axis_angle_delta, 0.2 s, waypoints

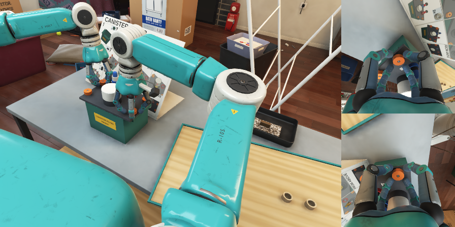R 456 -11 136, 0 1 -100, -44 90 1, 34, tips 0 -24 123, 24 0 123, 0 24 124, -23 0 123. L 557 160 140, -4 -17 -99, 99 -17 -1, 34, tips 0 23 123, 23 0 123, 0 -24 123, -24 0 123. Base. Camera -12 -280 566, 74 23 -63, 35 -94 6

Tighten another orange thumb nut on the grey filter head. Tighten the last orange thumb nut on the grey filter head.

right position: 0.0 0.1 0.1; rotation: 0.00 -0.01 1.00 27.7; index: 0.0 0.0 0.0; middle: 0.0 -0.1 0.0; ring: 0.0 0.0 0.0
left position: 0.0 0.1 0.0; rotation: 0.04 0.16 0.99 27.6; thumb: 0.0 0.0 0.0; index: 0.0 0.0 0.0; middle: 0.0 0.1 0.0; ring: 0.0 0.0 0.0
base: 0.0 0.0 0.0
